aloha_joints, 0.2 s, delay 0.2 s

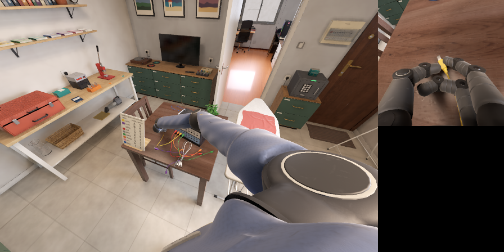R joints 63 20 -100 41 -26 -41 -112, 1100 -363 772, 60 -42 -68, -74 -60 -29, 0, tips 0 -11 167, 15 13 177, -15 -25 119. Torso joints 912. Base. Camera 130 -49 1732, 61 -39 -69, -54 -84 0
[1.092, 0.346, -1.741, 0.715, -0.453, -0.717, -1.960, 0.00, 0.000, -0.011, 0.167, 0.015, 0.013, 0.177, -0.015, -0.025, 0.119, 0.912, 0.000, 0.000, 0.000]

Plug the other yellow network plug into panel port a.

[1.147, 0.581, -1.742, 1.112, -0.367, -0.669, -1.867, 0.00, 0.000, 0.000, 0.160, 0.015, -0.002, 0.170, -0.015, -0.025, 0.119, 0.912, 0.000, 0.000, 0.001]
